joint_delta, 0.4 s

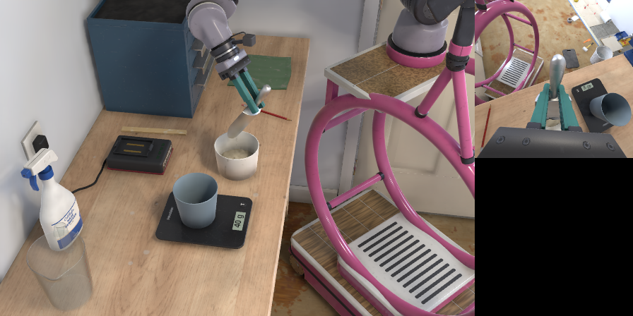R joints -65 51 32 72 -14 89 39, 173 559 233, -59 -18 -79, -32 95 3, 16. Camera -726 1230 1061, 62 -42 -67, -58 -82 -2

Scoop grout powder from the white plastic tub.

R505530510470537522515484
